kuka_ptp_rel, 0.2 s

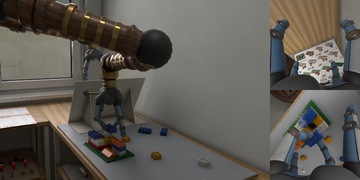R joints 35 75 -107 118 69 -83 83, 523 -52 105, 0 0 -100, 100 6 0, 25, tips 0 -22 177, 124 0 174, 0 23 178, -116 0 177. L joints -5 81 85 78 -70 -104 132, 725 556 253, 10 -23 -97, 92 38 0, 195, tips 0 110 179, 110 0 179, 0 -110 179, -110 0 179. Torso joints 365. Base. Camera 33 -1056 469, 52 84 -18, 85 -52 2

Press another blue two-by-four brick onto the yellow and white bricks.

R: GRIP(10.1)
